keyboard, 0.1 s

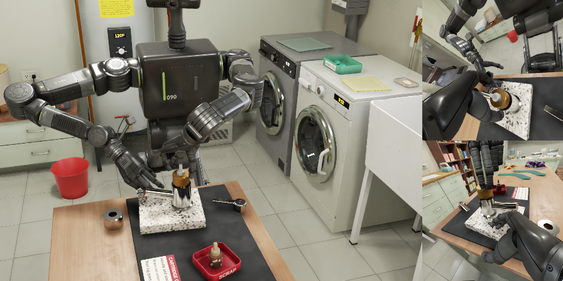R -175 784 1201, 63 74 21, 33 -1 -94, 67, tips 15 7 124, 24 86 125, 1 92 127, -10 40 66, -21 39 60. L -87 683 1106, 0 100 0, 78 0 -63, 62, tips 16 -8 125, 24 -84 126, 6 -85 126, -9 -40 66, -21 -39 59. Base. Camera 850, 0 47 88, 100 0 0

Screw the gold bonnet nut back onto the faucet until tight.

R> a18 r6 s10 e2 z12 middle 2 -3 0 L> d2 r15 w1 q2
